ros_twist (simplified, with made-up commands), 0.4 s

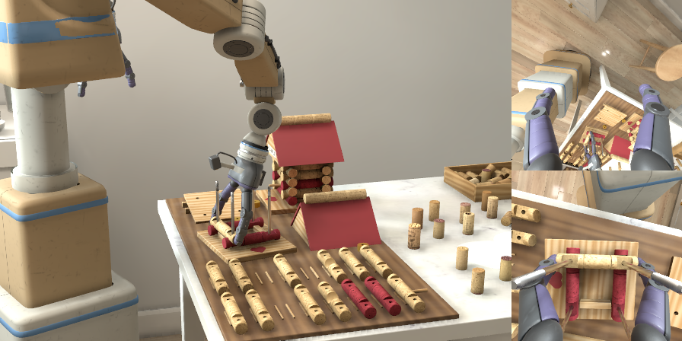R 309 -174 49, -36 8 -93, 22 98 0, 113, tips 0 -65 146, 0 65 147. L 299 302 270, 0 0 -100, 98 18 0, 126, tips 0 75 146, 0 -74 147. Base. Camera -611 -1517 658, 57 77 -29, 80 -60 -1

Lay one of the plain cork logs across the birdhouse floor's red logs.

right_twist: {linear: {x: 0.000, y: 0.000, z: 0.000}, angular: {x: 0.00, y: 0.00, z: 0.00}}
right_gripper: {position: 0.122}
right_thumb: {thumb_x: 0.000, thumb_y: -0.106, thumb_z: -0.002}
right_index: {index_x: 0.000, index_y: 0.156, index_z: 0.011}
left_twist: {linear: {x: 0.000, y: 0.000, z: 0.000}, angular: {x: 0.00, y: 0.00, z: 0.00}}
left_gripper: {position: 0.126}
left_thumb: {thumb_x: 0.000, thumb_y: 0.000, thumb_z: 0.000}
left_index: {index_x: 0.000, index_y: 0.000, index_z: 0.000}
cmd_vel: {linear: {x: 0.000, y: 0.000}, angular: {z: 0.000}}
